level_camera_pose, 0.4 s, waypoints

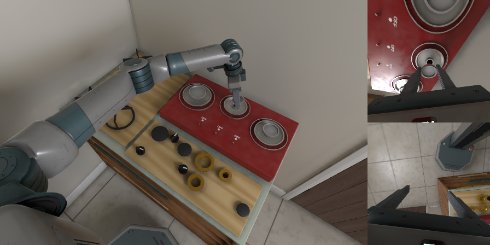R 267 531 -160, 0 100 0, -64 0 77, 128. L 246 694 594, 30 95 -3, 9 1 100, 51. Base. Camera 827, 0 83 56, 100 0 0
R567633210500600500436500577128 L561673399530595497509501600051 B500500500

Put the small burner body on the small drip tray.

L561675400530595497509500600038
